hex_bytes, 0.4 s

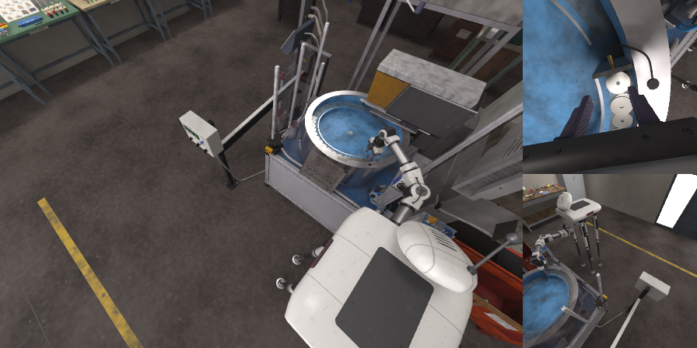R 718 1087 727, 1 100 2, 4 2 -100, 54. Base. Camera 1235, -1 88 47, 100 1 0

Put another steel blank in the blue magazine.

7F77BC96A800800800822800800800
